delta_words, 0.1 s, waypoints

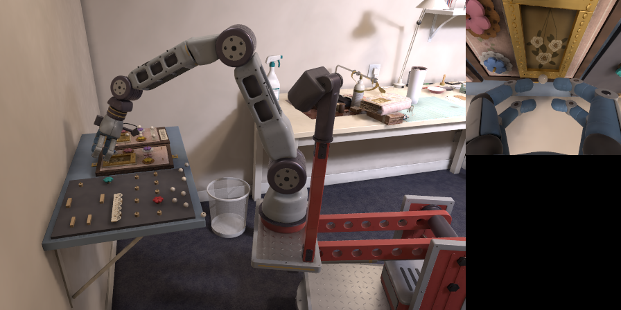R -448 521 1045, -45 88 -16, 33 -1 -94, 28, tips 18 -22 131, 18 22 131, -18 20 131, -18 -20 131. Base. Camera 1382, 0 44 90, 100 0 0

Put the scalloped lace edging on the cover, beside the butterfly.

R right 12 up 21 near 21 cw 8 tipright 3 close 1t500501500i500499500m500501500r500499500 B501500500
